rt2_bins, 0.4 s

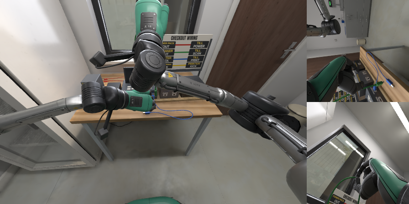R 540 -31 1257, 96 -14 -24, 24 -3 97, 0, tips 18 39 107, 20 52 109, 7 45 63, -10 43 56, -22 42 51. L 469 -15 985, 73 -19 -66, 25 97 0, 17, tips 15 -24 124, 15 -69 125, 6 -44 74, -10 -40 66, -22 -39 60. Base. Head -6 34. Camera 147 -9 1292, 74 -8 -67, -10 -99 1

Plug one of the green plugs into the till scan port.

0 128 128 128 128 128 128 255 128 128 128 128 128 128 128 128 128 128 128 128 128 128 128 128 128 128 128 128 128 209 128 128 128 128 128 128 128 128 128 128 128 128 128 128 128 128 128 128 128 128
